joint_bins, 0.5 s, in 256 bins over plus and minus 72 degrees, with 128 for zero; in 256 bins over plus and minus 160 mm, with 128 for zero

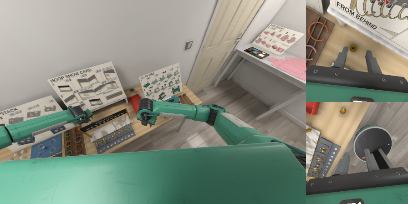R joints 47 17 -79 111 -130 101 110, 400 16 201, 0 0 -100, -40 -91 0, 37. L joints 48 67 -88 97 -138 54 96, 516 488 92, 27 22 -94, 70 -71 4, 44. Torso joints 907. Base. Camera 127 -2 838, 58 -4 -82, -6 -100 0

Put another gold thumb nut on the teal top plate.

128 128 128 128 128 128 128 85 128 127 128 127 128 128 128 101 128 128 128 128
